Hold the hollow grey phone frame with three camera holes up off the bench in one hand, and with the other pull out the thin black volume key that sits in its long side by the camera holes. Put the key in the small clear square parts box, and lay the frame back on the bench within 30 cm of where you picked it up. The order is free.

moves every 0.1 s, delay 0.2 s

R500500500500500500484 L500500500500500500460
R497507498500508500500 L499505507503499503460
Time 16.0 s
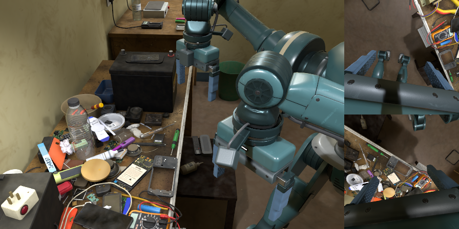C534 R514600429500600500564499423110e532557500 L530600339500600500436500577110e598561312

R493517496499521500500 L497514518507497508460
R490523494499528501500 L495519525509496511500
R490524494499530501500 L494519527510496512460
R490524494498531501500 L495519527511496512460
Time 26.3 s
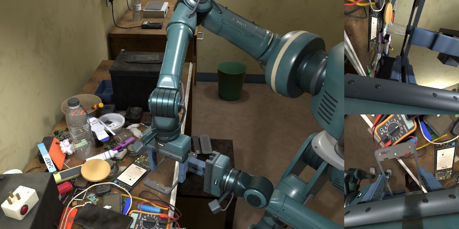C534 R495642393500600500413500550077e512552457 L503641407414498551501400498005e615655341

hold
R502499499500501500511
hold
hold
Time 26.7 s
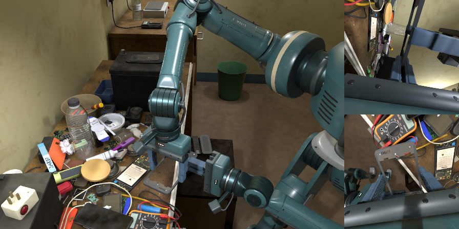C534 R495642393501600500413501550078e512552457 L503641407414498551502400498004e615655342

hold
hold
R499495500
R499486500499500501500
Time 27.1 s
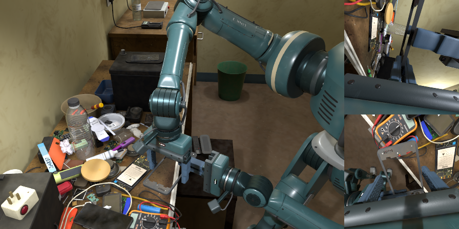C534 R496641393500600500414500551088e512552457 L503641407414499551500400498004e614654342

R499485503496500503500
R499490507492500505463 L500500500
R498494510488500507500
R497496511486500508500
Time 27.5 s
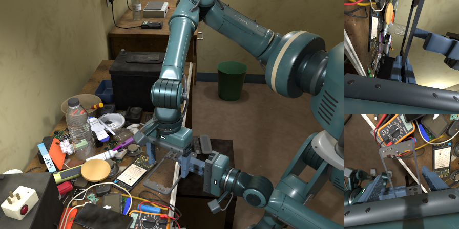C534 R495637394497600496414500550087e513550460 L503641407414499551500400498004e614654341

R498498512485500509500
R498498512485500509500
R498497512485500509500
R498497512486501509500
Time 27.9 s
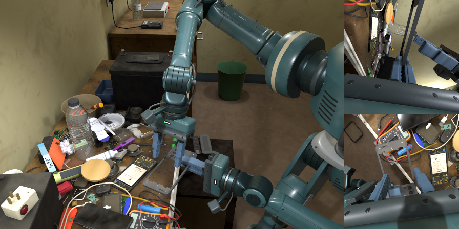C534 R494635399485595474414500550052e517554478 L503641407414499551500400498004e614654341

R498498512488501507500
R499500509490500506500
R502501502491498505500e511576525
R501500504491499505500e517592517
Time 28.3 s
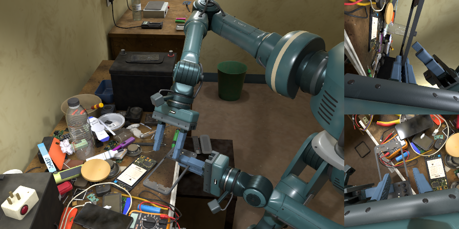C534 R494634404474585455414500551051e523570498 L503641407414499551500400498004e614654341

R498501510489501506500e531593512
R496504518488503507500
R497502512492502505500
R499501503
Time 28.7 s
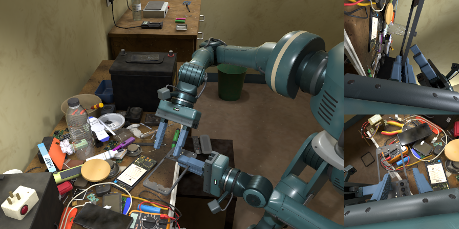C534 R494634405468576444413500549051e532607507 L503641407414499551500400498004e614654342

hold
L500500500
R500501500500500500464
R499504498500499499500
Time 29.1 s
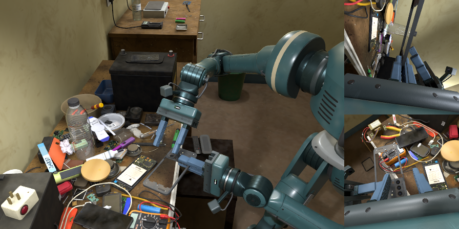C534 R493634408464571439414500551051e540618508 L503641407414499551500400498004e614654342

R498507497
R498509496500499499500
R498509496499499499500
R498509496499499498500
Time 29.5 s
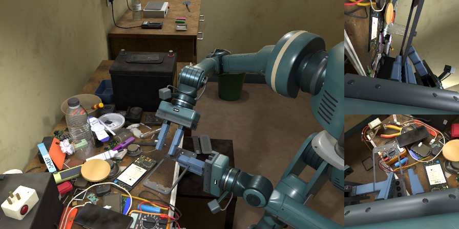C534 R493636407465571439413501550026e539617508 L503641407414499551500400498004e614654342

R498508496500499498500
R499505497
hold
hold
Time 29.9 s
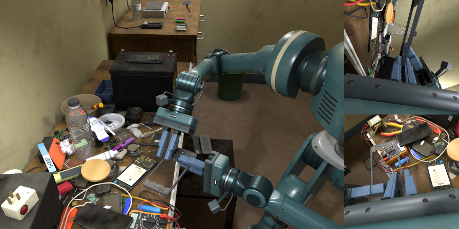C534 R492640405468572438413503548015e538617507 L503641407414499551500400498004e614654342

R500500500500500500485
hold
hold
hold
R500499500
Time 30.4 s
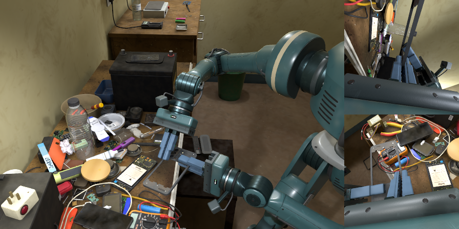C534 R492640405468572438413503549003e537616507 L503641407414499551500400498004e614654342

R500494500
R500490500
R500487499
R500485499
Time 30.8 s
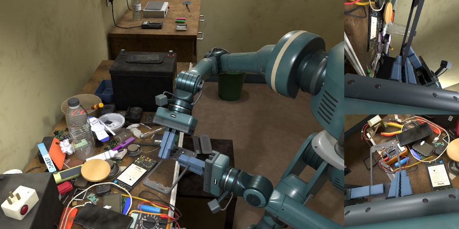C534 R492639405468572438413503548002e537616507 L503641407414498551501400498004e614654341

R500484499
R500483499
R499486499
hold
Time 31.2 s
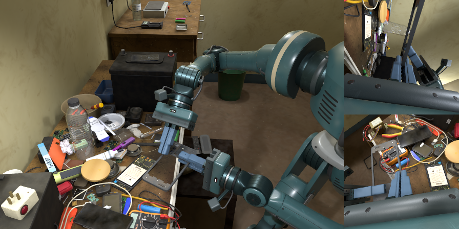C534 R492635405469573439413503548002e535614507 L503638407414493551506400497005e614654342

R501499501
hold
hold
hold
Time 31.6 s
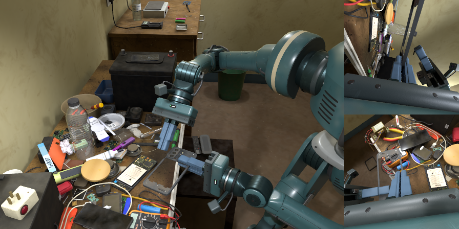C534 R492632405468571438413503548002e535613507 L503642407414499551500400498004e614654342

hold
R500502501
hold
hold
hold
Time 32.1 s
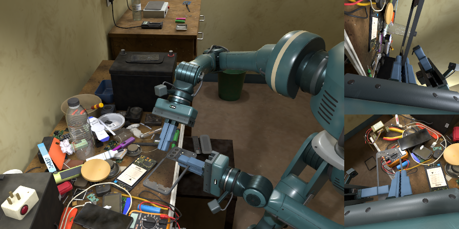C534 R492633405468572438413503548002e535614507 L503641407414499551500400498004e614654342

R492503513501509498500
R484507526502518495500
R483509531502522494500
R483509530502522494500
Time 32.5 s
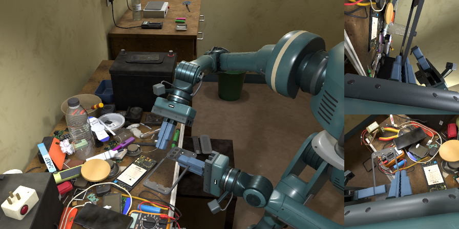C534 R489633409464573442417505556002e536615507 L503641407414499551500400498004e614654342

R483509530503522494500
R483508531503522495500e503499502
R484508531503522495500
R484508531503522494500
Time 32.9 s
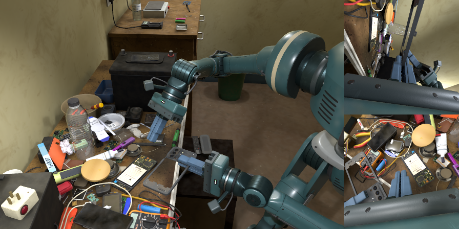C534 R481637422455578458441509580002e540619508 L503641407414499551500400498004e614654342

R484508531502522494500
R484508531502522495500
R485509531503522495500
R486509530503521494500
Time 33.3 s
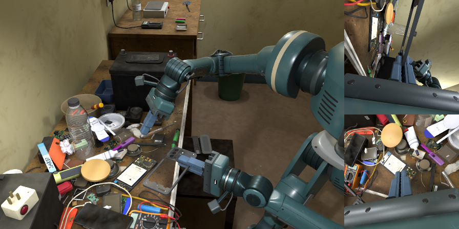C534 R474641436451584477472510596002e541619508 L503641407414499551500400498004e614654342

R486510530502521494500
R486512531503522495500
R486515530503522495500e493491500
R486517530502521494500e491488499
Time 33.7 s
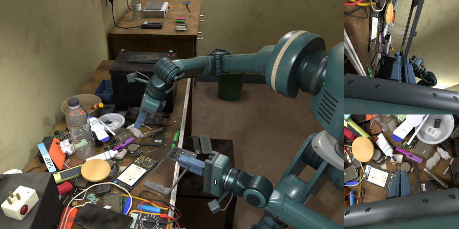C534 R467645450454589496506508600002e539618508 L503641407414499551500400498004e614654342

R487519530502521494500e491489498
R488519528503520495500e491491497
R493511517502513497500
R498503506
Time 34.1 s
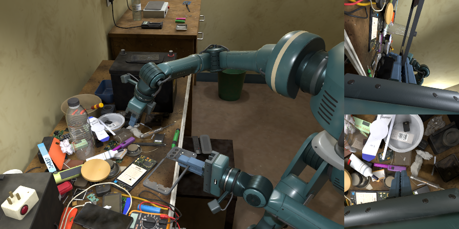C534 R461654463464592513538502592002e536613507 L503641407414499551500400498004e614654342

R500500500
hold
hold
hold
hold
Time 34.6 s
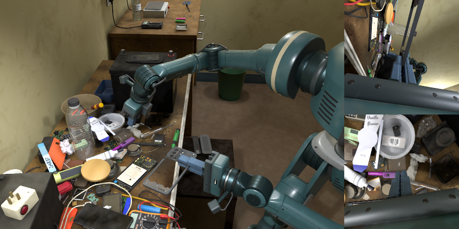C534 R460655466467593517545500589002e534612507 L503641407414499551500400498004e614654342

hold
R501499499
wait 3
R490508502500499500500
R482515504500498500500
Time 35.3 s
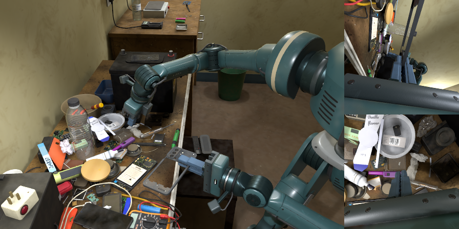C534 R460655465467593517545500589002e534612507 L503641407414499551500400498004e614654342

R483516504500498500500
R488515503
R492514503500499501500
R495515502
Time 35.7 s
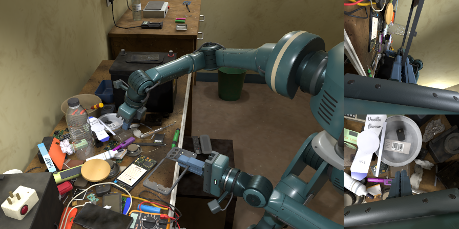C534 R454661467467593516543500590002e531610505 L503642407414499551500400498004e614654342

R496515502
R496514502
R498509501
hold
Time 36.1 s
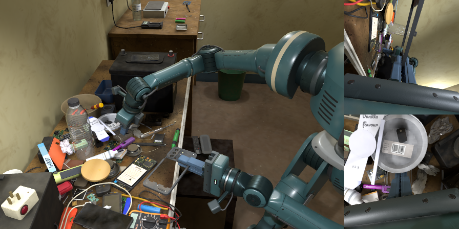C534 R451667468466593516542500591002e531612504 L503641407414499551500400498004e614654342

hold
hold
hold
hold
R499500501
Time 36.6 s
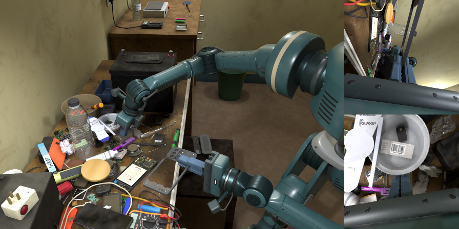C534 R451669468466593516542500591002e531613504 L503641407414499551500400498004e614654342

hold
hold
hold
hold
hold
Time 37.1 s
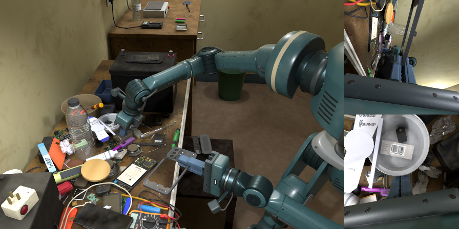C534 R451669468466593516542500591002e531613504 L503641407414499551500400498004e614654342

R500500500500500500510
R500500500500500500507
hold
hold
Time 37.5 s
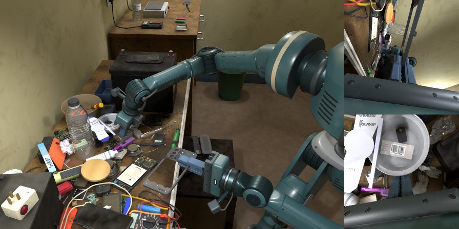C534 R451669468466593516542500591008e531613504 L503641407414499551500400498004e614654342

R501496499
R504486498
R507476497
R509469496
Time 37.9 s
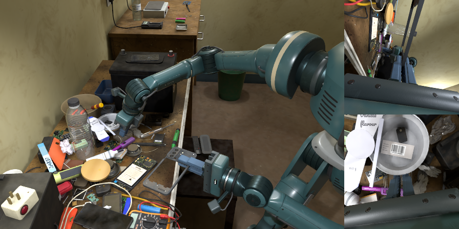C534 R451668468466593516542500591007e531612504 L503642407414499551500400498004e614654342

R511467492500498499540
R514468483500493497540
R517470473501487496540
R518474466501481495540
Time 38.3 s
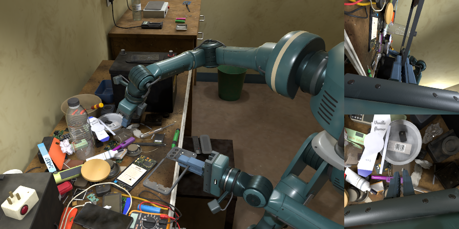C534 R456654465466593515540500592012e531608506 L503641407414499551500400498004e614654342

R519479462501478494540
R519480461502478493540e485437494
R519479461502478493540e487426487
R521480459501477493540e489439480
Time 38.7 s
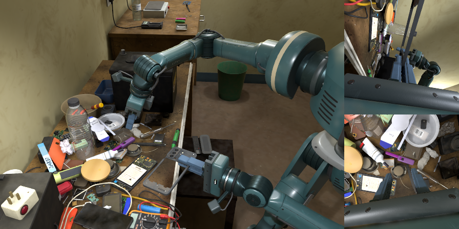C534 R464643450470595508512496599048e528598505 L503642407414499551500400498004e614654342

R520481460500477493532
R520481460500477493500
R520480460501478494500
R520481461501478494500
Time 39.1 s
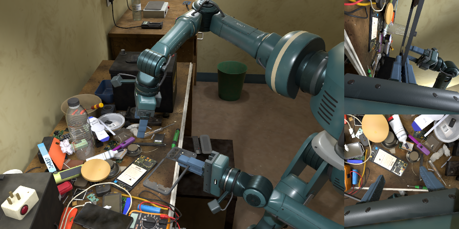C534 R473634433479598502477493597084e523571498 L503642407414499551500400498004e614655342

R520484462501477493500
R520487462501477493500
R520491462501478493500
R521495462501478493500e490491470
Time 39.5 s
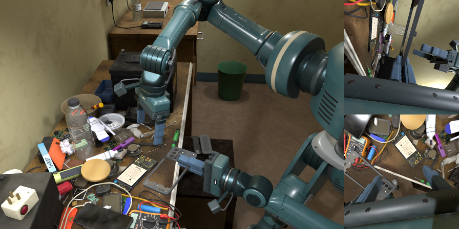C534 R483627416488599499445495583094e519558486 L503641407414499551500400498004e614655342

R521498463501478494500e489496470
R521499463501478494500e489499469
R518500467501481494500
R510501482500489497500
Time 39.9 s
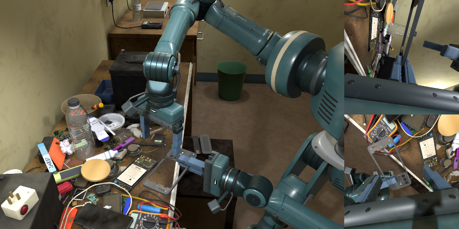C534 R492625400498600499420499560094e515553472 L503641407414499551500400498004e614654342

hold
hold
hold
hold
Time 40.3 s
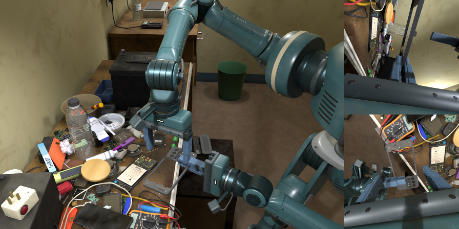C534 R496625393502600499412502548094e513552464 L503641407414499551500400498004e614654342

hold
R499499500
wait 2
R499517500500500499500
R499534500500501498500
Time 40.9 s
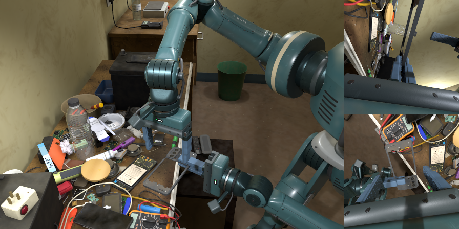C534 R495624393502600499412502548094e513552464 L503641407414499551500400498004e614654342

R499538500
R500532500 L500500500
R500522500500500500500
R500513500
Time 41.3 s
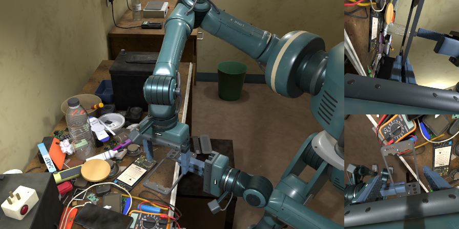C534 R495636393504600499413504549094e511556462 L503642407414499551500400498004e614654342

R500505500
hold
R500500500
R500500500500500500472
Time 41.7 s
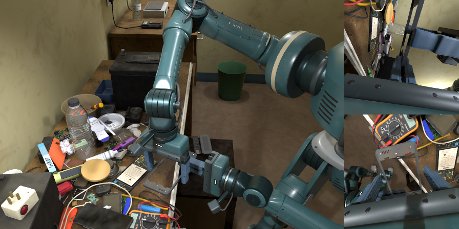C534 R495642393504600499413504549094e509558460 L503642407414499551500400498004e614654342

hold
hold
hold
hold
